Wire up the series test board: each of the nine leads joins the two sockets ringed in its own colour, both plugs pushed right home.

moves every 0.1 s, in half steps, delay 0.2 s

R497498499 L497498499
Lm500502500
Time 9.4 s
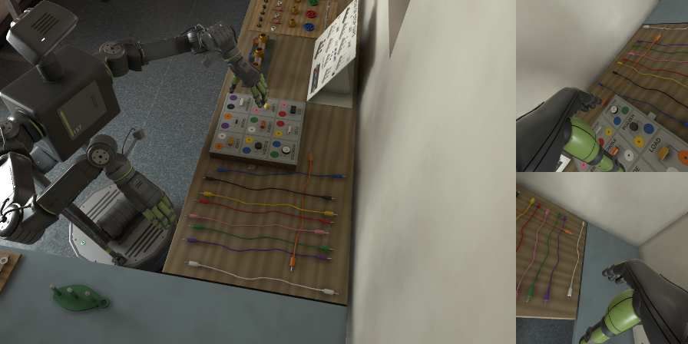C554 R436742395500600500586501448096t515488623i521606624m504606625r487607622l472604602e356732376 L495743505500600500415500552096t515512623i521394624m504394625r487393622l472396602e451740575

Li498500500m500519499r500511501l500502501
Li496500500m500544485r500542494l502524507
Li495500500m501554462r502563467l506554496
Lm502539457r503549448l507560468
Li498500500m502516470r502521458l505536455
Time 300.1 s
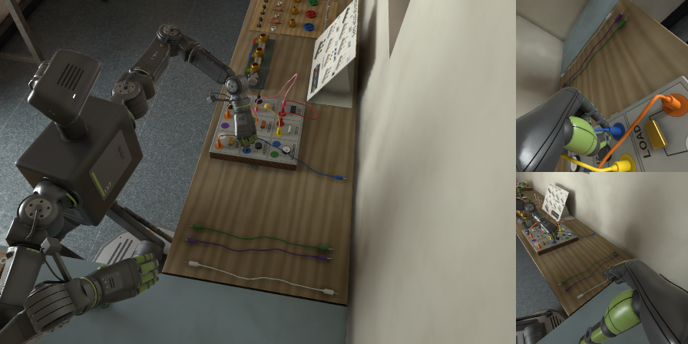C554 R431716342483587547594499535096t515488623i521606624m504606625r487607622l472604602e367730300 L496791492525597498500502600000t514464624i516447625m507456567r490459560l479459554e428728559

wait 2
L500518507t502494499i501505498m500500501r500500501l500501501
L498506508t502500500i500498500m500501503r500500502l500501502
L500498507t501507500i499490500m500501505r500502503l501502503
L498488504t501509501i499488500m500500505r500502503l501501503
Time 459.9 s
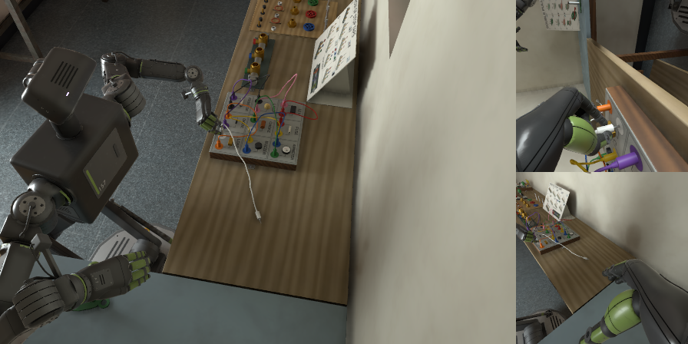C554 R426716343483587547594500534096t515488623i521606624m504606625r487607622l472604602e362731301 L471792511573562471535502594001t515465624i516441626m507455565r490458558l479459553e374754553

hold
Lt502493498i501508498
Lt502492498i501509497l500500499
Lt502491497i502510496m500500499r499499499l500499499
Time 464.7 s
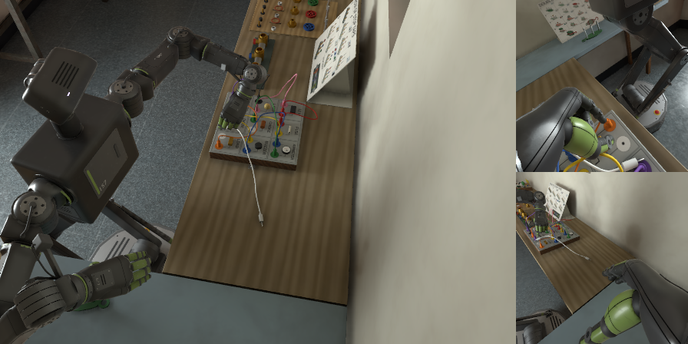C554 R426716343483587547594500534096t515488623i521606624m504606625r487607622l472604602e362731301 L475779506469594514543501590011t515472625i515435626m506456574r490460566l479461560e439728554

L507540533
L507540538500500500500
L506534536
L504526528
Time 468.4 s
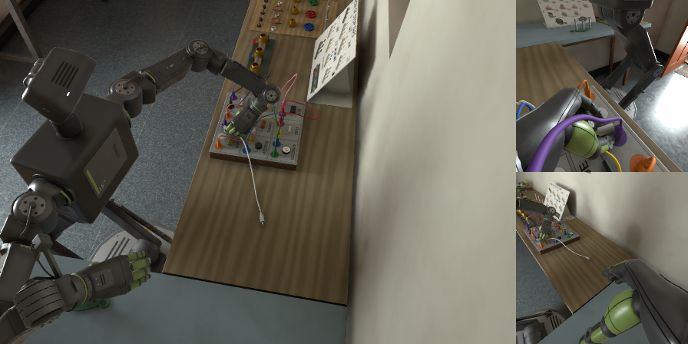C554 R426716343483587547594500534096t515488623i521606624m504606625r487607622l472604602e362731301 L478797518446580526545501589011t516471624i515435625m506456574r490460566l479460560e453734545

Lt499495499i501504499m500500499r500500499l500500499
Lt500489498i502509498m500500497r500500497l501500497
L497504499502502499500t500487497i502510497
L497500499502502489500t500491498i501507498m500500497r500500497l501500497
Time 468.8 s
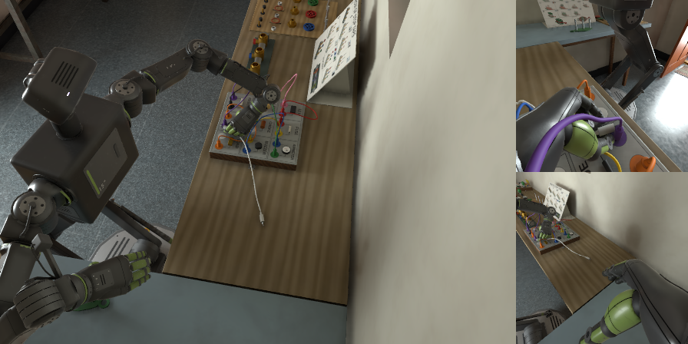C554 R426716343483587547594500534096t515488623i521606624m504606625r487607622l472604602e362731301 L478797518446580526545501589008t516470623i516437624m506456573r490460566l479461559e452734545

L496498500500502486500t499494499i500504499m500500497r500500497
Li500505499m500500497r500500497l501500498
L497498499501500497500t499494498m500500497r500500497l500500498
Lt500493498i501506499m500500497l500500498
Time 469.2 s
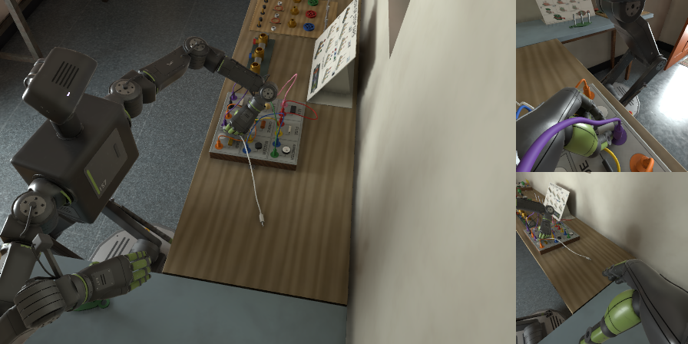C554 R426716343483587547594500534096t515488623i521606624m504606625r487607622l472604602e362731301 L478797518453584526545497589002t516465623i516441624m506456569r490460561l479461555e449733548

Lt500494499i501505499m500500497r500499497l500500498
Lt499495499i500504499m500500497l500499498
Lt500493498i501505498m500500497
L498496501t500492498i501507498m500499498r500499499l500499499
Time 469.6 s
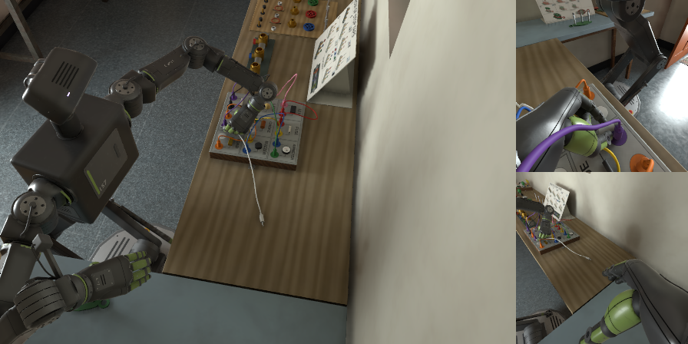C554 R426716343483587547594500534096t515488623i521606624m504606625r487607622l472604602e362731301 L478797518453584527545497589002t516465624i516441624m506456566r490460558l479461553e449732548

L499492498t500493498i501506499l500499499
L497486495t500497499i500503500r500499499l500499499
L496478490495500496500i500502500m500500501r499498500l500499500
L493470485486502485500i500503499m500501502r499499501l501500501
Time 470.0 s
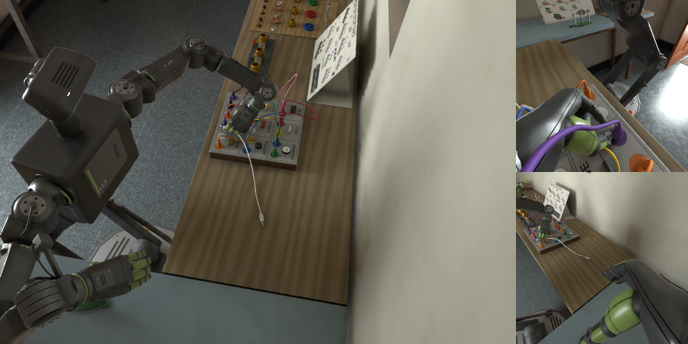C554 R426716343483587547594500534096t515488623i521606624m504606625r487607622l472604602e362731301 L478796518453584527545497589002t516465624i516441625m506455563r490459557l478459552e449732548

L491472486483502480500m500501503r500500502l501501502
L493484493490500488500
hold
L500498500
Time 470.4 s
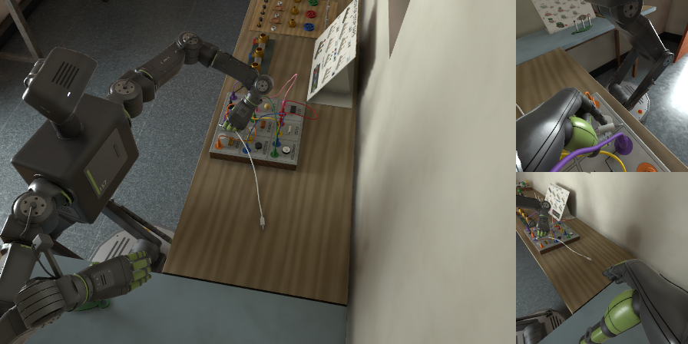C554 R426716343483587547594500534096t515488623i521606624m504606625r487607622l472604602e362731301 L477791515462591519546500589002t516465623i516440625m506456565r490458558l479459553e444730551

hold
L500494496t500495499i501505499
L495482484t500494499i501506498
L492470477497500495500m500500499r500499499l500499499
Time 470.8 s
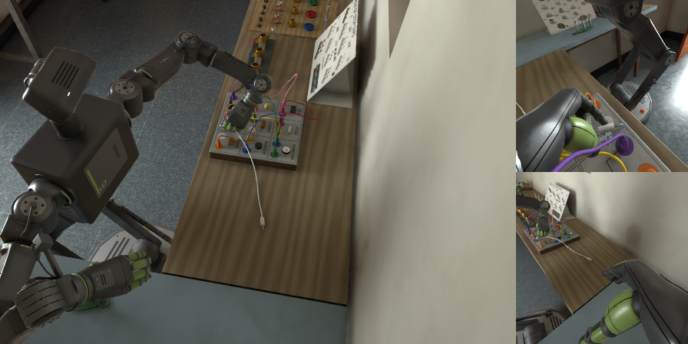C554 R427716343483587547594500534096t515488623i521606624m504606625r487607622l472604602e362731301 L477791515463591519545500589002t516465623i516440625m506456566r490458559l479460553e443730552

L491466478493500485500
L488470481488500477500m500499498r499499498l500499499
L490474488484500470500
L489474490482500468500t501492497i501507498l500500499
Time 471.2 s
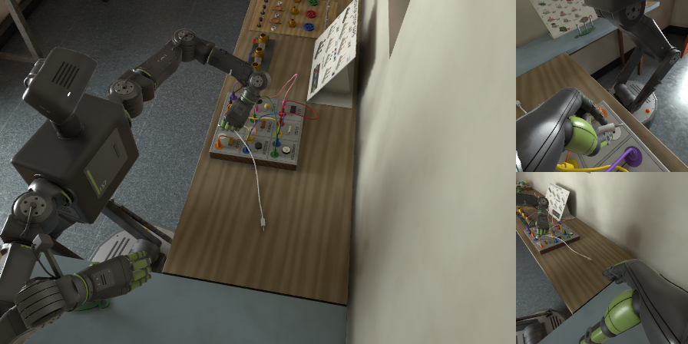C554 R427717343483587547594500534096t515488623i521606624m504606625r487607622l472604602e362731301 L476785510470594516546500589001t515465624i516441625m506456565r490458558l478459552e441729553

L490474492481500467500t501493498i500506499m500500499
L490476495480500468500t501494498
L490476495481500470500
L490476495482500468500i501506498e440502517
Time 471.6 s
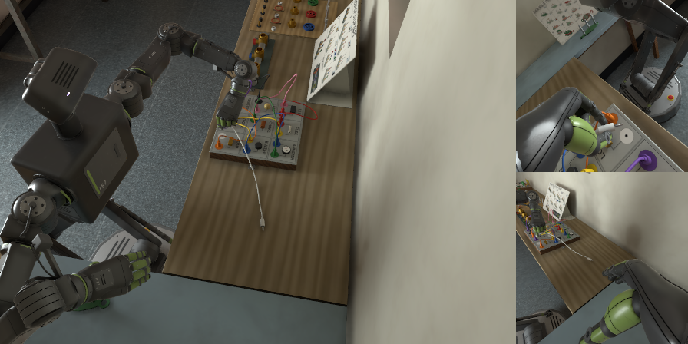C554 R426716343483587547594500534096t515488623i521606624m504606625r487607622l472604602e362731301 L475780507494600503546500589001t515464624i516440625m506455563r489457557l478459551e429727558

L490476495482500468500e437506516
L487476499481500467500t500493499i501507498e433506514
L486478504481502467500e426510506
L485486510481502470500
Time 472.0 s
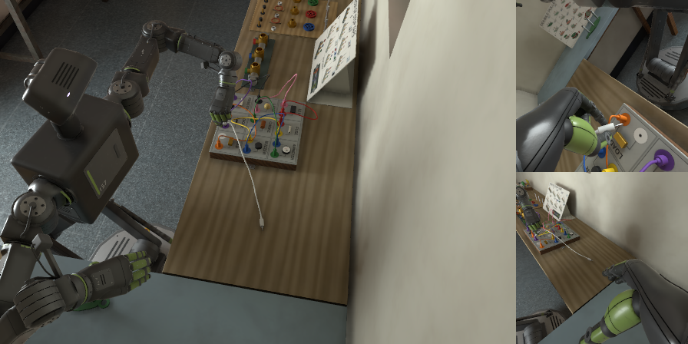C554 R426716343483587547594500534096t515488623i521606624m504606625r487607622l472604602e363731301 L474775506519598490546501589001t516464624i516441625m506455563r489457557l478459551e415727562

L486498516481500470500
L487510517481500470500t501494498
L489520516482500468500
L493524511482502468500
